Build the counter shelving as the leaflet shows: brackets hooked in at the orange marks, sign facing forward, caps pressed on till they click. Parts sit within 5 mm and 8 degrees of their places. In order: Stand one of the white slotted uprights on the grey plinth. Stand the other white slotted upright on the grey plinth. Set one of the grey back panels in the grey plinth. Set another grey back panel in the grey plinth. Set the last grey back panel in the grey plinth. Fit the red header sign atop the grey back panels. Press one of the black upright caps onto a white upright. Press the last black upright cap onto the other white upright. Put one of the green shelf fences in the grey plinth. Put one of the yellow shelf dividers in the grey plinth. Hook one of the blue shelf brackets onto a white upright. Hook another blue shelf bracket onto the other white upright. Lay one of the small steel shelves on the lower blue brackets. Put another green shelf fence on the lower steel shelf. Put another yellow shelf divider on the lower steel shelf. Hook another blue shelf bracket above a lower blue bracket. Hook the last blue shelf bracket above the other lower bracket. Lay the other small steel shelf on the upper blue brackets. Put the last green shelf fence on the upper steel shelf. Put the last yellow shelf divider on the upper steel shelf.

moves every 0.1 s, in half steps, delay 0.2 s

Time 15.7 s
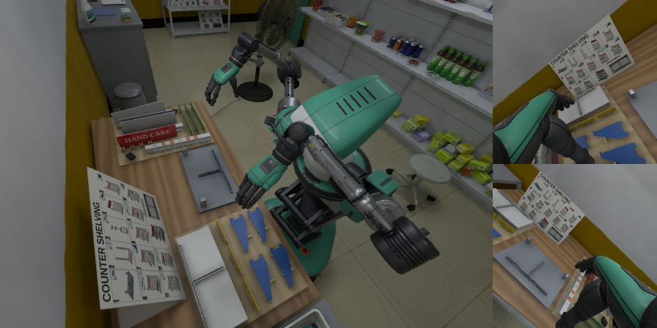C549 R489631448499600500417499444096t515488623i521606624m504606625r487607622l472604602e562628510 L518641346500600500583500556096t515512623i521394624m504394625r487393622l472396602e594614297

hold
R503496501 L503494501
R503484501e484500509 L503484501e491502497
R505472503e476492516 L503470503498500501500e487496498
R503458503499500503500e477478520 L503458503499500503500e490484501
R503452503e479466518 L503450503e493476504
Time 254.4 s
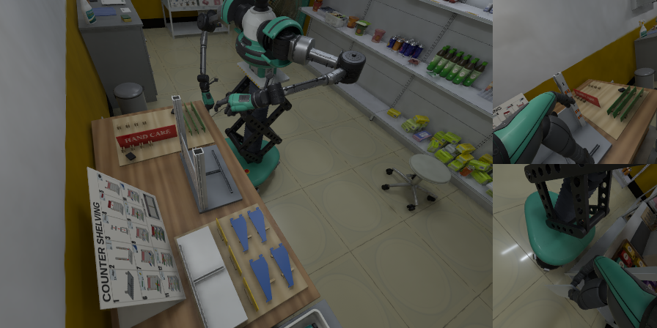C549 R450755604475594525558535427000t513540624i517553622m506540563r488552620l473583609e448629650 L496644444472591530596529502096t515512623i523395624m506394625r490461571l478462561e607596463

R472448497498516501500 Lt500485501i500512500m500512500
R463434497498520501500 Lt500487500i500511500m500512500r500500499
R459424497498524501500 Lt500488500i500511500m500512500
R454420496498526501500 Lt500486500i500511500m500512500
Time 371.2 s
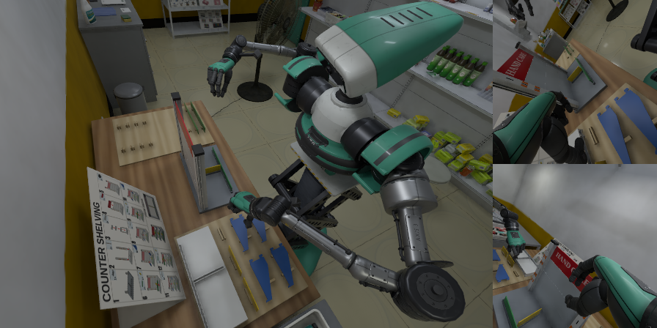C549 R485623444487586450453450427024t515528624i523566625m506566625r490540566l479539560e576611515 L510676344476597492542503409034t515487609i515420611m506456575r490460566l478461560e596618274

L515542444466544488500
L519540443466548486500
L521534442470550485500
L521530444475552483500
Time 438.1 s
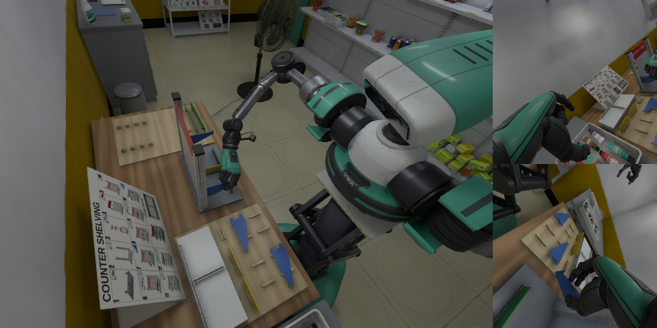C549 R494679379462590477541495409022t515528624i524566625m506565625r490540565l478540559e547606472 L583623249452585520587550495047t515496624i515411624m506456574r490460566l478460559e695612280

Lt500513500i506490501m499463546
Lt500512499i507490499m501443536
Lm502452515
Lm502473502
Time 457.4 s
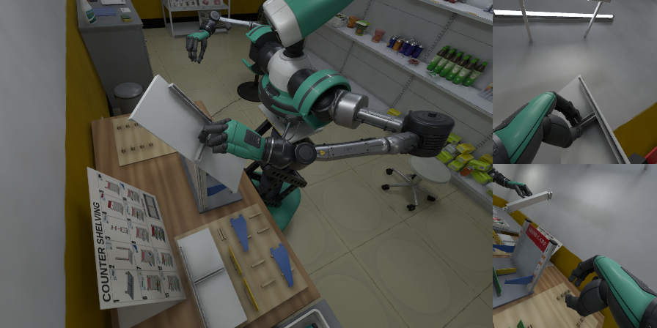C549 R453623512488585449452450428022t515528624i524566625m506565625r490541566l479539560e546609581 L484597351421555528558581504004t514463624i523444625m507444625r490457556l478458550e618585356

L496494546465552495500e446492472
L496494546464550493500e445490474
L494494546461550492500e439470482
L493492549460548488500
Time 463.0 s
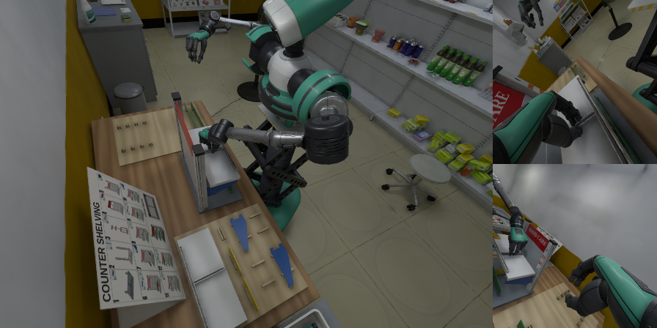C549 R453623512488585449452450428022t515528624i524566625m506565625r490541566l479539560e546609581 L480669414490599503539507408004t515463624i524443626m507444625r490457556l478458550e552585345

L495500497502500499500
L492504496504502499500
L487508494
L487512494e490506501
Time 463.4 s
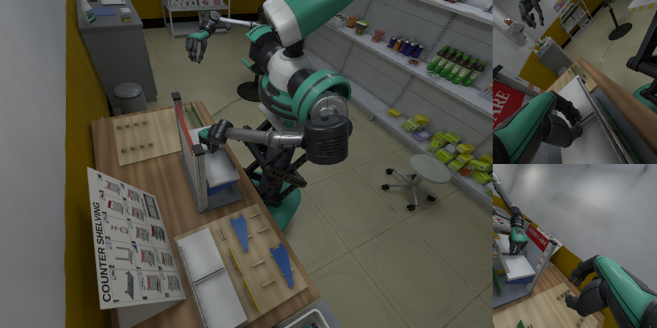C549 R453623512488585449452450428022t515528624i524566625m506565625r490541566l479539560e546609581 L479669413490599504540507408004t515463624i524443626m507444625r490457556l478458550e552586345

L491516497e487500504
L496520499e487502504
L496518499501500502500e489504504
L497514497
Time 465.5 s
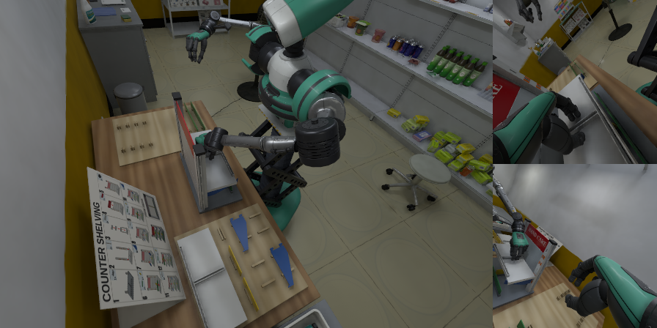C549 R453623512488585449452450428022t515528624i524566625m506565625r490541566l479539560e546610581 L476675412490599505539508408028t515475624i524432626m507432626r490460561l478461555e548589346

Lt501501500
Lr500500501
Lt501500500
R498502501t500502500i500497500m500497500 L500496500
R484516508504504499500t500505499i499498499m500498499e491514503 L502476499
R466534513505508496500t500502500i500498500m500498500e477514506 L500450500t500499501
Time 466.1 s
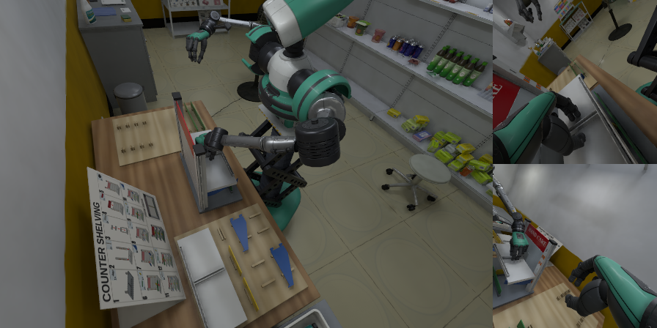C549 R453623512488585449452450428022t515528624i524566625m506565625r490541566l479539560e546610581 L476675412490599505539508408030t515477624i524432626m507432626r490460566l479461559e548589346

R446552522509512495500t500505499i499498500m500498500r500500499l500500499e463500508 L501422502t500498500
R432566529513516494500t501509497i499495499m500496498r500500497l500500498 L501402502
R425574534515518495500t500499500i500499500m501500500r500499500l500501500 L500384500
R424576532515518495500i501501500m500501500r500500501l500500501 L501374496502498499500e539462504
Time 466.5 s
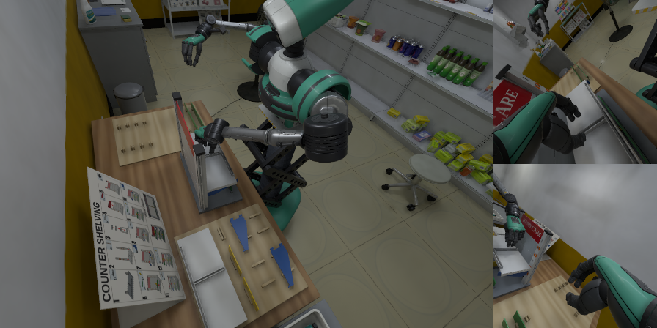C549 R445631515487588454446454429014t515533624i523562625m506562625r490540566l479539559e541611582 L476664412489599505539509408029t515475624i524432626m507432626r490460566l479461559e552585346

R426578531515520495500 L504372482506492500500e552478497
R429582528515522493500m500501501 L509378463511484503500e568494490
R446592516518526492500 L516394435519476506500
R467596503522528491500 L525412416524468509500
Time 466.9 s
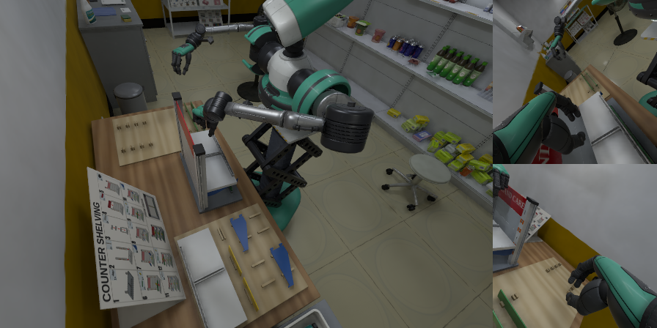C549 R429647522486592464436464433016t515532624i524562625m506562625r490540566l479539560e530607584 L477639410488599507542511410028t516475624i524432626m507432626r490460566l479461559e561577346

R496584487521526493500 L535450415524468509500
R518564477517522494500 L538478424519472506500
R529554473515518495500 L538496430515474506500
R533548472513516496500 L538498437513476506500
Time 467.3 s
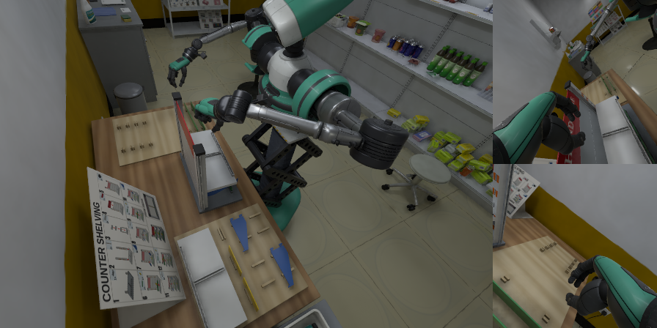C549 R424665522487597478423476441016t515531624i524562625m507563626r490540566l479539560e520600584 L482624395480596519558527423028t516475624i524432626m507432626r490460566l479461559e581584342

R534542470509514497500 L540500444511478507500
R534538470509512495500 L544502447510478505500
R533536472509512495500 L544502449509478503500
R535548472511514496500 L559500442510474505500e563598538
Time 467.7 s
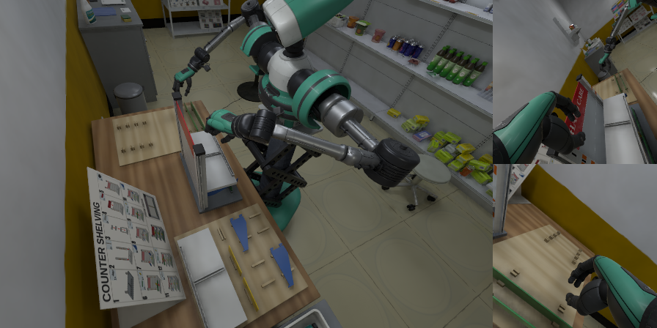C549 R430675516489598487416484448016t515531624i524562625m507563626r490540566l479539560e515592582 L489623383471593523568537437028t516475624i524432626m507432626r490460566l479461559e597599343

R538568468511516496500 L580498429513468506500
R531570473509512497500 L601500422515460506500
R516558486 L608498426516458505500
R505538496 L610502438515458501500
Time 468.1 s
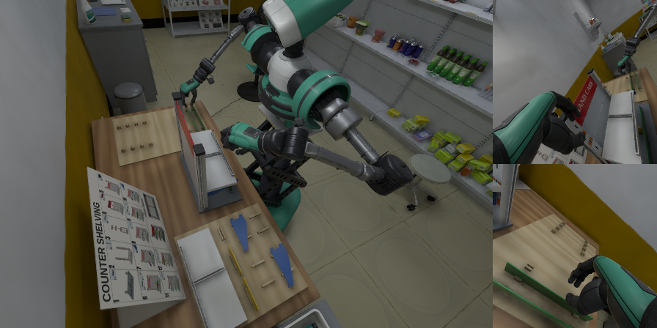C549 R438686511491599495411490456016t515531624i524562625m507563626r490540566l479539560e512601583 L503623369462589524578545456028t516475624i524432626m507432626r490460566l479461559e612621351

L608502451515460499500
R501504502 L591502463512466498500e537544585
L567500473510476499500e527524561
L539500485506486498500
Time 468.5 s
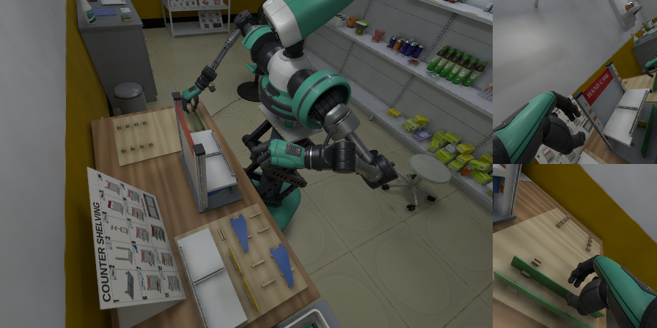C549 R439693510491600496410491457016t515531624i524562625m507563626r490540566l479539560e508604582 L524623357453586521585550486028t516475624i524432626m507432626r490460566l479461559e624642372

L516500492
hold
hold
R499502498i500501500m500499499
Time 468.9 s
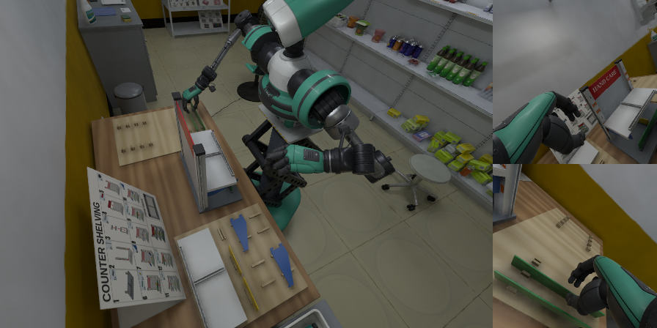C549 R439693510491600496410491457016t515531624i524562625m507563626r490540566l479539560e508604582 L531623354452585520587550495028t516475624i524432626m507432626r490460566l479461559e628645381

R496510495498500501500t500502500i499500500m500498499
R494520489497502503500t501506499i499498500m499496499r500500499l500500498
R497528491t500501500i500501500m499500500r499500500l501500500
R498530494t500505499i500498500m500498500r500500499l500500499
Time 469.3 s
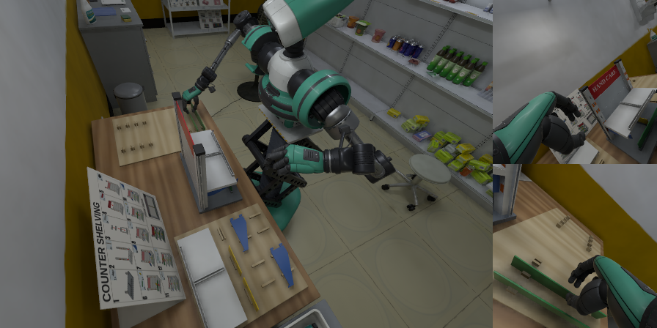C549 R438694509491599495410490457015t515532624i524563625m507562625r490540566l479539560e507605582 L531623354452585520587550495028t516475624i524432626m507432626r490460566l479461559e628645380

R500528500t500498501i500499501m500501501r500500501l500500501
R500522500t500498501
R500514500
hold
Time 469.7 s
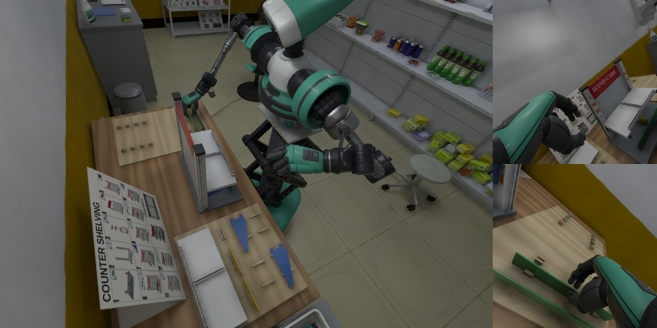C549 R438700508490599495410489458011t515535624i523561626m506560625r490540566l478539559e503607581 L531623354452586520587550495028t516475624i524432626m507432626r490460566l479461559e628645380

R500500500i500500499
hold
Rt500503500i500496500m500497500
Rt500506500m500495500
Ri500495500m500495500
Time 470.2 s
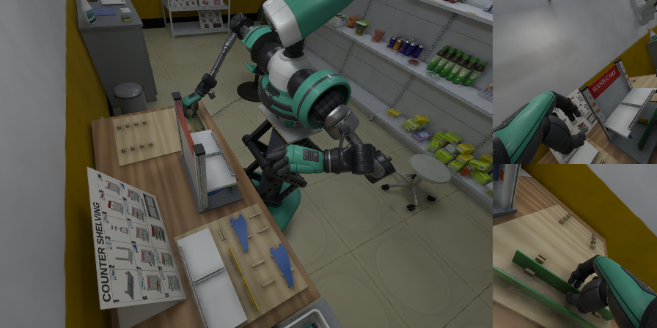C549 R438701508490599494410489458013t515533625i523561625m506561625r490540566l478539560e501607580 L531623354452586520587550495028t516475624i524432626m507432626r490460566l479461559e628645380

Rt500505500i500494500m500495500
Rt500500499i500494500m500495500
Rt500503499i500498499m500499499
Rt500508497i499498498m500498498r500500499l501500499
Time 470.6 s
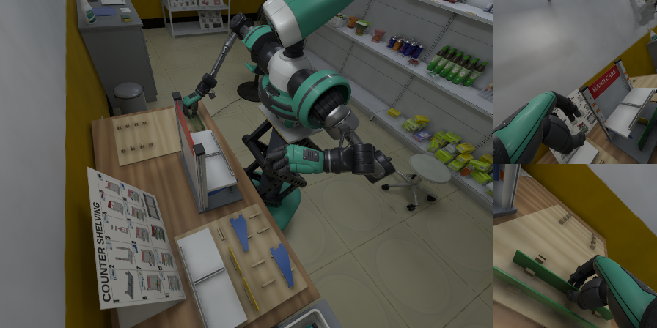C549 R438701508490599495410489458002t515537625i524554626m506555626r490540566l478539560e501607580 L531623354452586520587550495028t516475624i524432626m507432626r490460566l479461559e628645380

Rt501516495i499496497m500496497r500500497l501500497
Rt502520493i498493497m500493496
Rr500500497l501500497
Rm499493496r500500497l501500497
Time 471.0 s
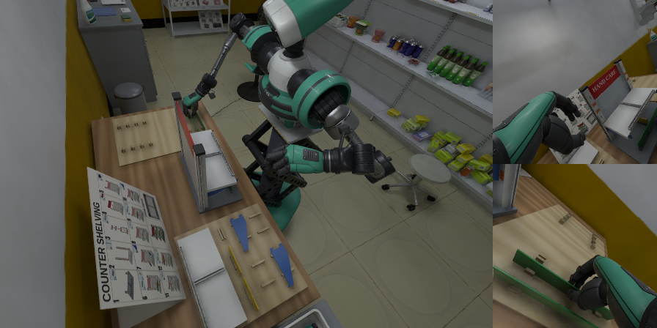C549 R438701508490599495410489458000t515539624i523553625m506553625r490540564l479539558e501607580 L531623354452586520587550495028t516475624i524432626m507432626r490460566l479461559e628645380

R497494499t502517493r500500497
R497474499r500500497l500500498
R494448496r500500497l500500498
R480428477
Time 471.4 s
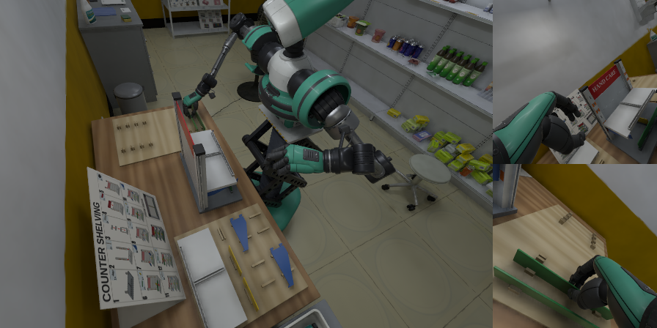C549 R438701508490599495410489458000t515540624i523553625m506553624r490540561l479539555e502607580 L531623354452586520587550495028t516475624i524432626m507432626r490460566l479461559e628645380

R465420457i499492497r500501498l500501498
R448422439 L500500500
R441428429
R437430426r499501499l500501499
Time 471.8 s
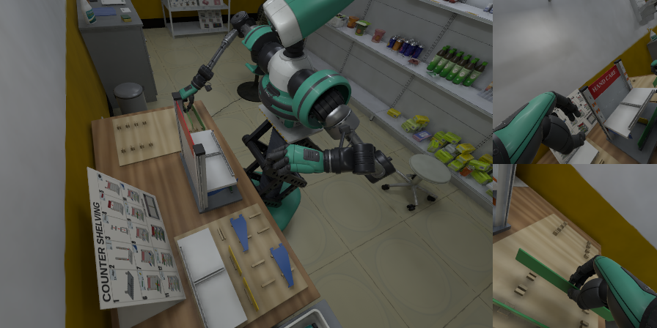C549 R433686502490599495410489458000t515541624i523554625m506553624r490540558l479540552e503605581 L531623354452585520587550495028t516475624i524432626m507432626r490460566l479461559e628645380

R437430426
R437430426
R437430426m500492496r500501499l500501499
R437430426
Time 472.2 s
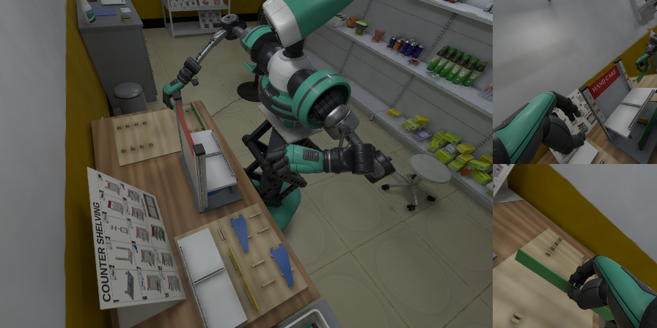C549 R421672488491599495410489458000t515541624i523553625m506553624r490541557l478541551e489607575 L531623355452586520587550495028t516475624i524432626m507432626r490460566l479461559e628645380

R437426426e429488439
R444414432
R451398442
R470384461
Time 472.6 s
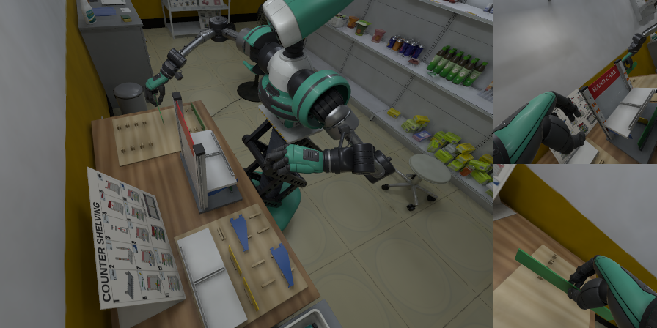C549 R408658473491599495410489458000t515540624i524553625m507553624r490542556l478542550e475608564 L531623355452586520587550495028t516475624i524432626m507432626r490460566l479461559e628645380

R489374479
R517372482498502501500
R542382473
R567400461e489462479
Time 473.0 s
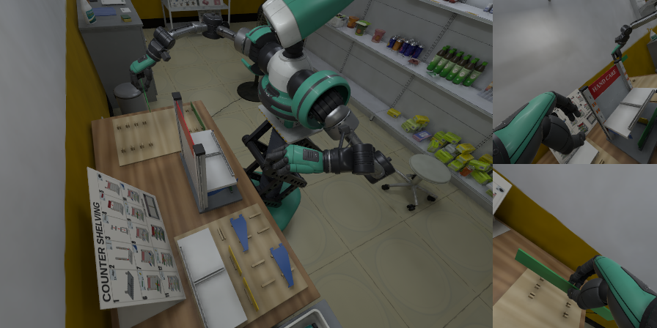C549 R403634466491599494410489458000t515540624i524553625m507553624r490542556l478542550e467602556 L531623354452586520587550495028t516475624i524432626m507432626r490460566l479461559e628645380

R585418451
R601442441
R610468438
R613484435
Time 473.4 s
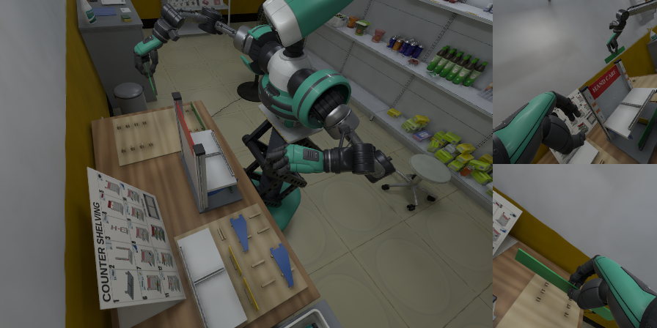C549 R418614457490599493410488459000t515540624i524553625m507553624r490542556l478542550e465595551 L531623354452586520587550495028t516475624i524432626m507432626r490460566l479461559e628645380

R613494435499502498500e479468444
R615500434e480462435
R618500435
R618498435501500497500
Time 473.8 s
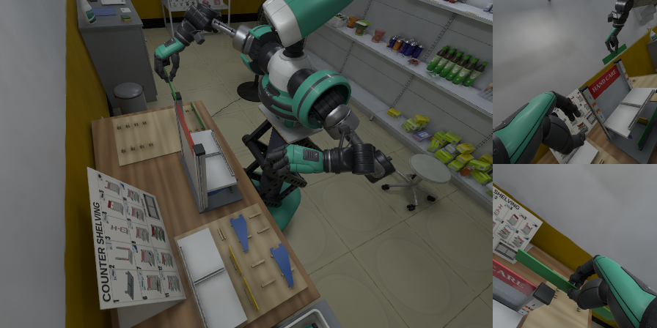C549 R441612444490599493409488460000t515540624i524553625m507553624r490542556l478542550e460590542 L531623354452586520587550495028t516475624i524432626m507432626r490460566l479461559e628645380

R615502434
R611516435e493466397
R608534439499500498500e501470396
R598558446
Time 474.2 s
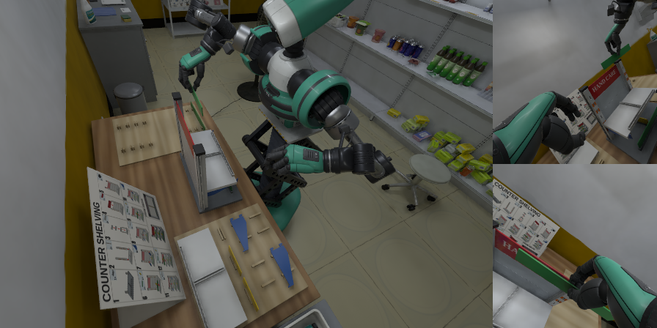C549 R464612431491599493409489460000t515540624i524553625m507553624r490542556l478542550e457582524 L531623355452586520587550495028t516475624i524432626m507432626r490460566l479461559e628645380

R587578452
R568600463
R548614473e501536428
R525616487498500501500e497538453
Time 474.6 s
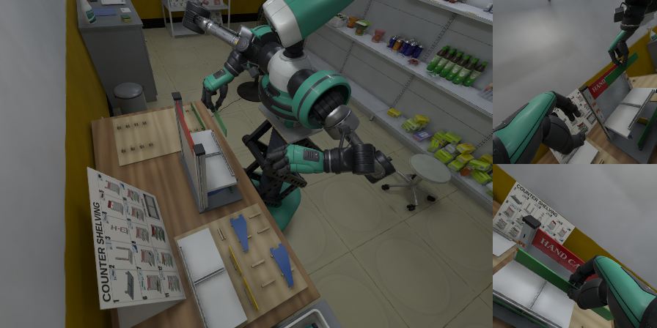C549 R484625420492599493409490460000t515540624i524553625m507553624r490542556l478542550e457579503 L531623354452586520587550495028t516475624i524432626m507432626r490460566l479461559e628645380

R510612499e497544467
R503606501e493544479
R501600502e496542480
R501580502
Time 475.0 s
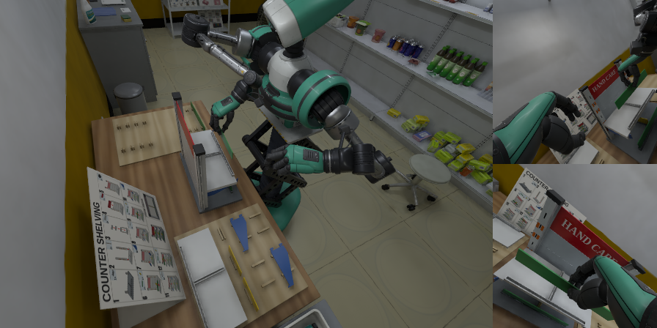C549 R489649417492599493409490460000t515540624i524553625m507553624r490542556l478542550e457587492 L531623354452586520587550495028t516475624i524432626m507432626r490460566l479461559e628645380

R501558502
R501530502
hold
R500500500
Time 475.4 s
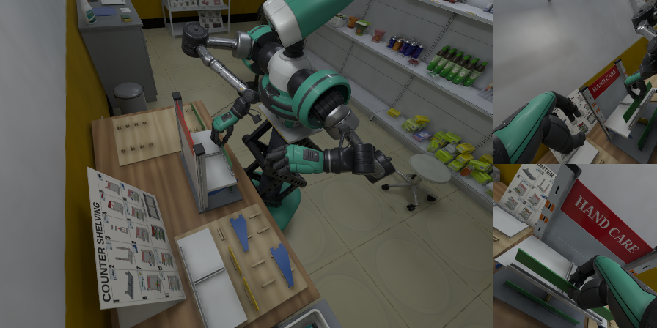C549 R489664417492599493409490460000t515540624i524553625m507553624r490542556l478542550e456594488 L531623354452586520587550495028t516475624i524432626m507432626r490460566l479461559e628645380

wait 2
R502500499498500501500
R506500498496498501500
R506500498494496502500
R506500498494498502500
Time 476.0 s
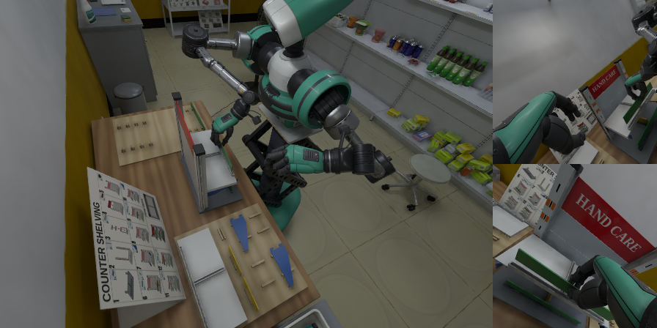C549 R489664417492599492409490460000t515540624i524553625m507553624r490542556l478542550e456595488 L531623354452586520587550495028t516475624i524432626m507432626r490460566l479461559e628645380

hold
hold
hold
R503500501499498498500
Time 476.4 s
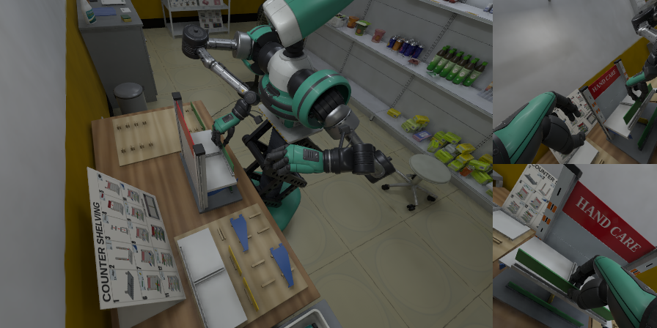C549 R490665416491599489409487460000t515540624i524553625m507553624r490542556l478542550e456596487 L531623354452586520587550495028t516475624i524432626m507432626r490460566l479461559e628645380

hold
R501500502
hold
hold
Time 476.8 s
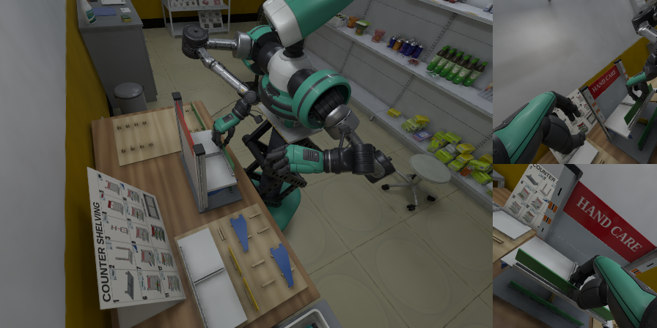C549 R490665417492599488410488459000t515540624i524553625m507553624r490542556l478542550e456596488 L531623354452586520587550495028t516475624i524432626m507432626r490460566l479461559e628645380

R500500500
R500502500
R500508500
R498514501
R497514503
R498510507
